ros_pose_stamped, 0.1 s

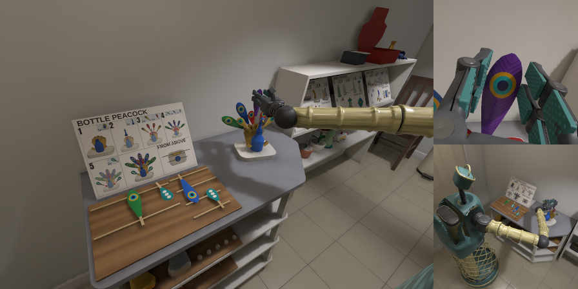R 909 -444 1074, 98 -22 1, -22 -98 0, 43. Base. Camera 204 158 1376, 74 -40 -54, -45 -89 4
pose: {position: {x: 0.9088, y: -0.4437, z: 1.0736}, orientation: {x: 0.699, y: -0.077, z: 0.706, w: 0.080}}
gripper: {position: 0.0425}
base: {forward: 0.0000, left: 0.0000, turn_left: 0.000}

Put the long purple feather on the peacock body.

pose: {position: {x: 0.9069, y: -0.4439, z: 1.0690}, orientation: {x: 0.699, y: -0.077, z: 0.706, w: 0.081}}
gripper: {position: 0.0337}
